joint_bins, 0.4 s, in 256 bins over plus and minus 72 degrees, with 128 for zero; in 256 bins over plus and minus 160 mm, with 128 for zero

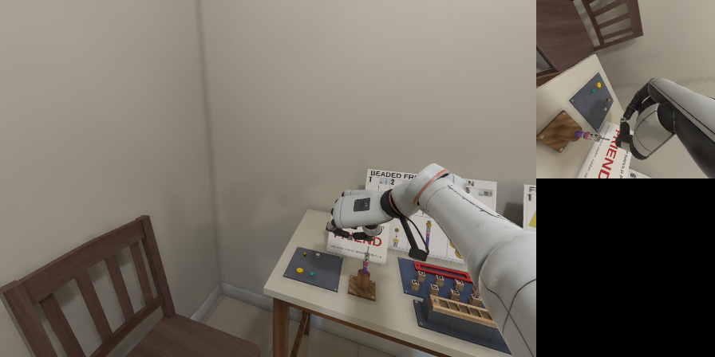R joints 16 -4 99 28 66 -136, 641 -31 160, 58 -18 -79, 30 96 1, 0, tips 25 51 154, 26 80 157, 9 64 90, -14 60 81, -31 59 73. Torso joints 230. Base. Camera 34 164 540, 94 8 -32, 8 -100 0

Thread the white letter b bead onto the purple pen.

138 125 130 128 137 120 0 128 128 128 128 127 127 128 128 128 128 128 128 128 129 127 128 128 128 128
